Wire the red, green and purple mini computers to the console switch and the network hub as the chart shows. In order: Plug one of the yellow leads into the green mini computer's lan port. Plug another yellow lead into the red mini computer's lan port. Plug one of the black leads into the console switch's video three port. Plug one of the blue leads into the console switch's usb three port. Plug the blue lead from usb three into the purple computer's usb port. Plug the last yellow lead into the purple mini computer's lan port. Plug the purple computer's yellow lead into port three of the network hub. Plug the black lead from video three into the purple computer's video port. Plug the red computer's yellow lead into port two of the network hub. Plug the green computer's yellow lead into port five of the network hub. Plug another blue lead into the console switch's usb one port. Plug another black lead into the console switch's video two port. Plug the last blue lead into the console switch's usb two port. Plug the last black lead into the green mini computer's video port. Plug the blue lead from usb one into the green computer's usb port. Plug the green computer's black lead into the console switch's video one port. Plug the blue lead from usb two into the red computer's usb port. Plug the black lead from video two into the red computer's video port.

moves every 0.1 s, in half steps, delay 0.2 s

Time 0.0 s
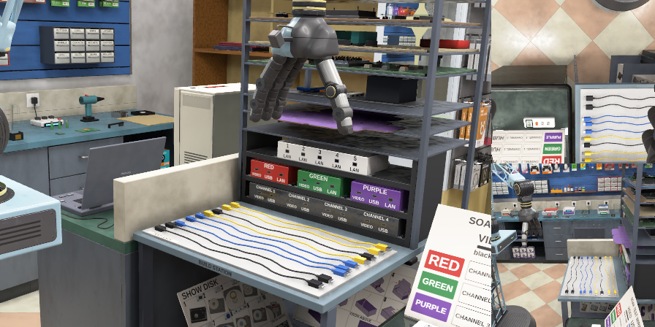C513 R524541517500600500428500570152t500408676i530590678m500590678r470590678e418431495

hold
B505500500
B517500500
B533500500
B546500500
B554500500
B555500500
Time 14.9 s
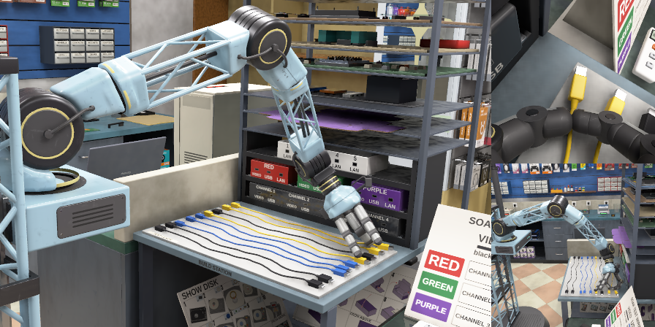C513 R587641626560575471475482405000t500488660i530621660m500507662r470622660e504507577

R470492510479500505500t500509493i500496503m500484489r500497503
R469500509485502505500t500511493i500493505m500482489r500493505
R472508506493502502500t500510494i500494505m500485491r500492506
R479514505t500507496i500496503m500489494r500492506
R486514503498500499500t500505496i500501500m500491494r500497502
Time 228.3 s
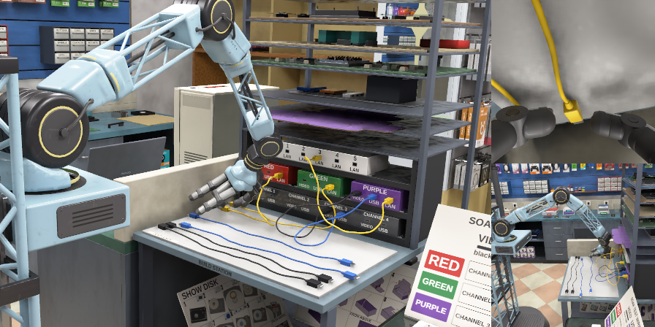C513 R488641695460584536420487442032t500472658i530624657m500526660r470623659e473497605

R499508502
hold
hold
Rt500503501m500498500r500502498
Rt500506501m500495500
R498502499
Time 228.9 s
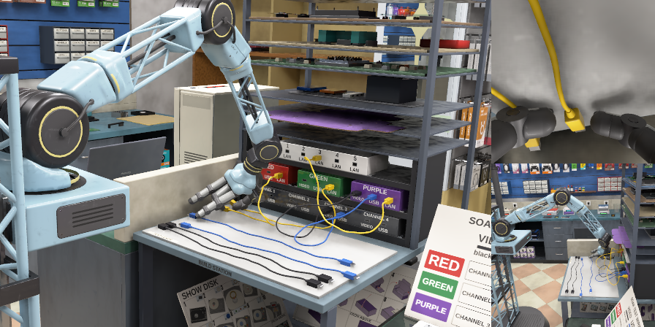C513 R488643696461584537419488442031t500472657i530624657m500526660r470623659e473498605

Rt500505500m500495500
Rm500495500
Rt500499499m500495500
Rm500495500
Rm500495500
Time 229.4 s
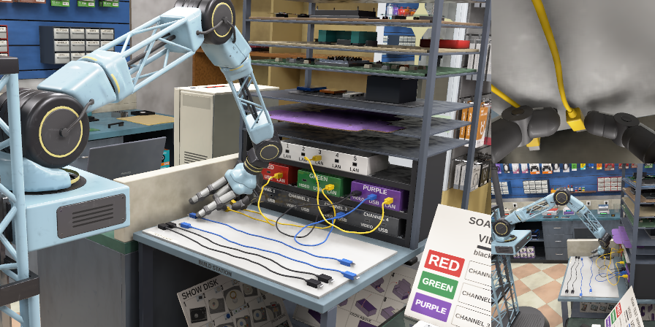C513 R489643696461584537419488442020t500476658i530624657m500519660r470622660e473498605

Rt500499500m500495500
Rt500501500m500499500
Rt500504499i500497503m500497498r500501499
Rt500505499i500493506m500497498r500498502
Ri500493506r500496504
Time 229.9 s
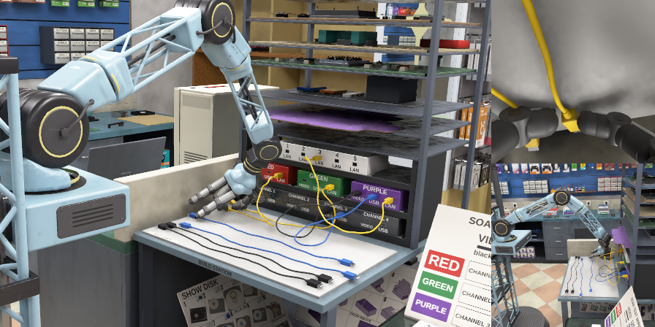C513 R488643696461584537419488442016t500475658i530624657m500514660r470622660e473499605

Ri500492506r500495504
Ri500492506m500498500r500495504
Rt500503500i500492506
Ri500492505
R499500497499500502500t500504499i500492505m500498499
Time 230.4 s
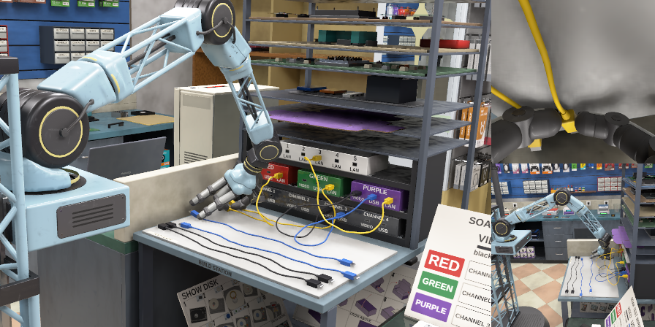C513 R488643695461584537419487442011t500477657i530615664m500511659r470614666e473499605

R498500495498502506500m500497499
R497498490491502512500i500493505
R495498485487500517500e510518502
R493500480491500514500t500504499e510510497
R490502475i500498501m500497499e507498492
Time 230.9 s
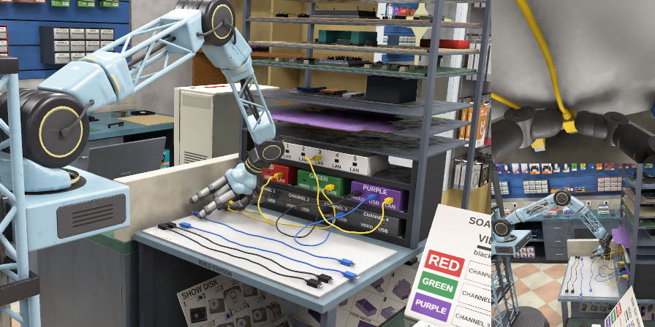C513 R487642694456583533420480443010t500478658i530608669m500511659r470614666e473500606

R488502474
R488502476
R493500480t500504499m500496498
R494500483t500503499i500501499m500497498
R495500490t500501499i500506496m500500499r500503497
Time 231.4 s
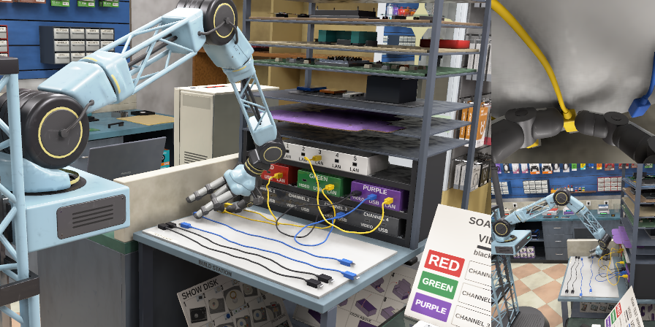C513 R484642688453582531421476444009t500479658i530605671m500512660r470614666e475498604

Rt500497500i500514491m500507500r500505496
Rt500494501i500518487m500512500
Rt500493501m500512500r500507495
Rt500493501
Ri500503497r500505496
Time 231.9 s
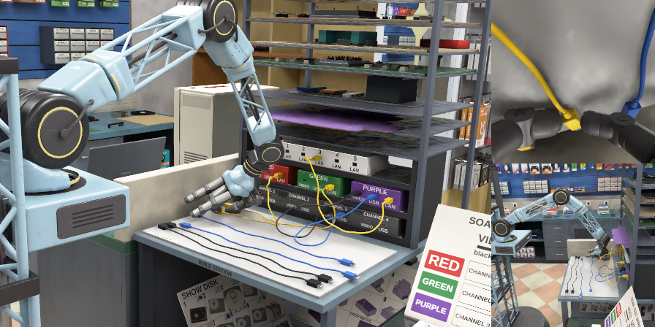C513 R484642687452582531421475444022t500476658i530621660m500521660r470617664e475497603

Rr500506494
Rt500496500
hold
R502500501t500496501
R502490501
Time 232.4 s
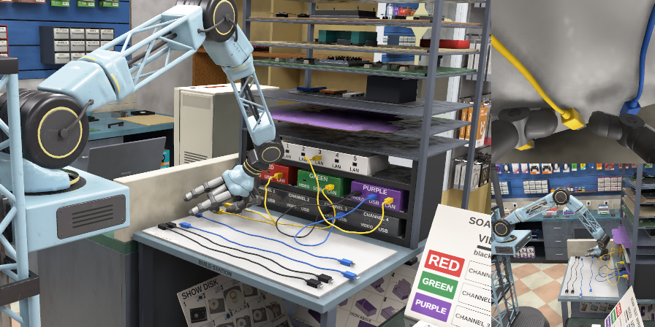C513 R484642687453582531421476444028t500473657i530624657m500525660r470623658e475497603

R503478499t500501501m500499500
R508478495504496500500t500502500
R516486491511494500500t500505499i500496503m500496499r500498502
R521494489513492499500t500504500i500501500m500498500r500501500
R521494489513492499500t500501500i500501500r500500501
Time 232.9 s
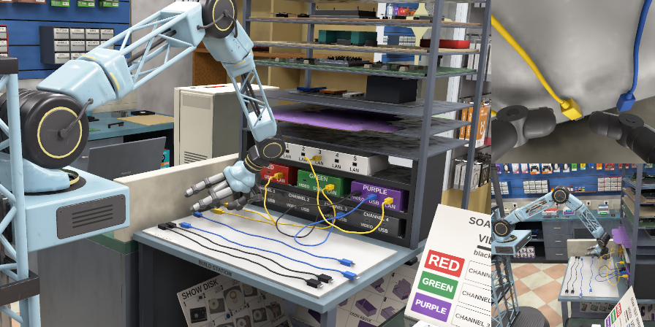C513 R485638686452581533422478441028t500473658i530624657m500524660r470624657e476495601

R519492488513492499500t500502499i500497503m500497499r500495504
R519494488513494501500t500501500i500500499m500499500r500499500
R514498492508496501500i500499500m500498500r500499500
Ri500505496m500501501r500504497
Ri500503497
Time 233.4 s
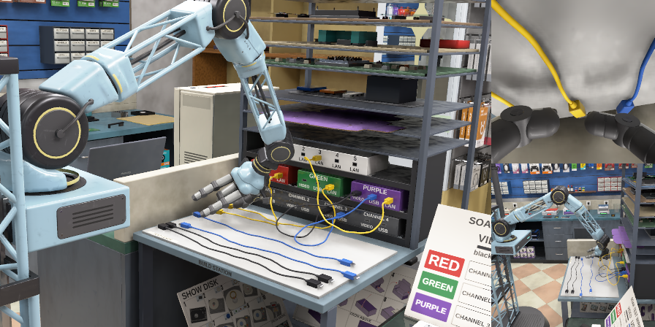C513 R491637683451578538426485435022t500476658i530619662m500521659r470622659e482495595

R500500500i500503497
Ri500505496
Ri500503497
Ri500506495
R498500499500498500500
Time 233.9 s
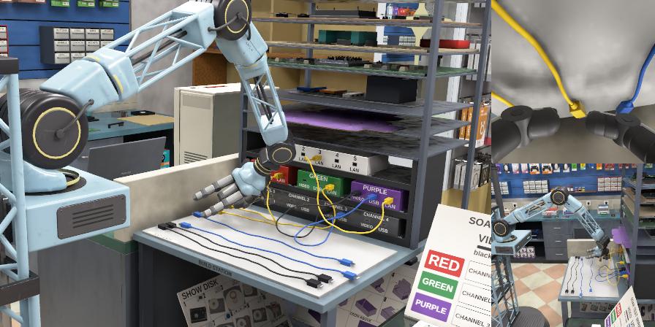C513 R491637683450578538426485435023t500476658i530620661m500521660r470625657e482495595

R497502503500490500500
R493506508500484500500
R491508512500480500500
R491508512500478500500e502528516
R491508512500478500500
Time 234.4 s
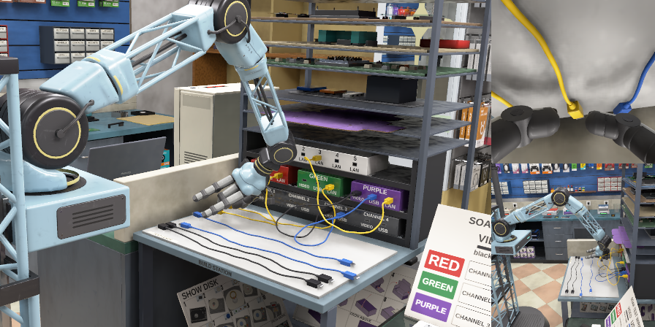C513 R489638685447578533433485427023t500476658i530624657m500521660r470625657e482498598

R491510512500480500500
R488514508500486500500
R489516506
R490514505
R488510504
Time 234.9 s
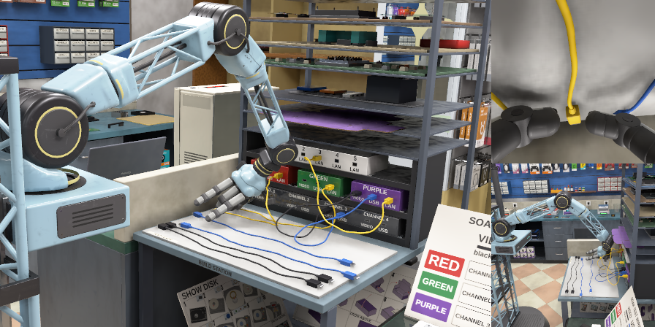C513 R486641687443578525444485419023t500476658i530624657m500521660r470625657e481505602

R488506504
R490504505
hold
hold
Rt500501501m500498500
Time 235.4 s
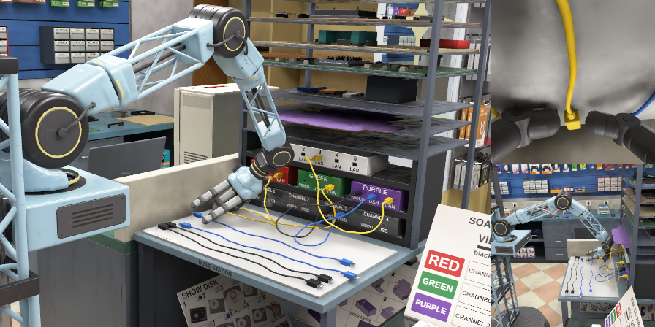C513 R484643688443578525444485419022t500476657i530624657m500521660r470625657e481505603

Rt500504501m500495500
hold
Rt500504500m500495500
Rt500504500m500495500
Rm500495500
Rt500503500m500495500
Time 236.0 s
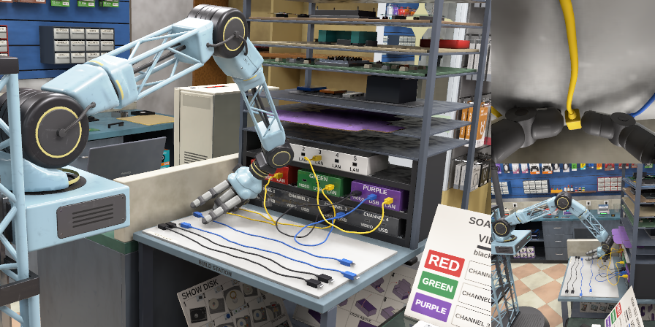C513 R484643688443578526444485419013t500480658i530624657m500516660r470625657e481505603

Rt500499500m500499500
Rt500500499i500498502m500498498r500498502
Ri500496504r500495504
Rt500502499i500494505m500496498r500494505
R500500500i500495504m500497499r500495504
Ri500496503r500494505
